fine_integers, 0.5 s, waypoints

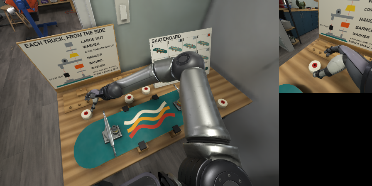R 542 48 98, -12 66 -74, 99 10 -6, 68, tips 13 -1 105, 20 80 105, 6 79 105, -8 34 55. Base. Head -25 52. Camera 119 -34 635, 56 -26 -79, -42 -91 0
54236,4836,9804,-16929,-18311,-5836,6779,1255,-93,10450,2006,7969,10545,562,7923,10496,-835,3401,5529,0,0,0,-4350,9058

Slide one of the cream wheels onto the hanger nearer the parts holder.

55313,4926,5532,-14910,-19402,-6208,6796,1265,-140,10453,1994,8036,10543,562,7927,10492,-835,3322,5531,-12,-4,-2,-4348,9056
